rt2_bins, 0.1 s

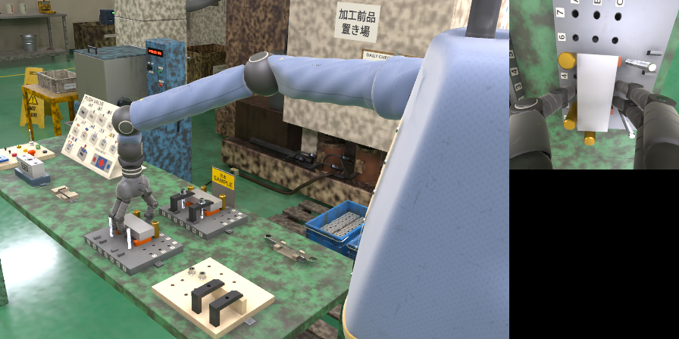R 964 -334 43, 0 0 -100, 32 95 0, 66, tips 0 -45 177, 15 44 178, -15 43 178. Base. Camera 49 773 825, 38 -84 -38, -90 -43 4

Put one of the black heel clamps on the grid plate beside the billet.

0 128 128 130 128 128 128 144 128 128 128 128 128 128 128 128 128 128 128 128
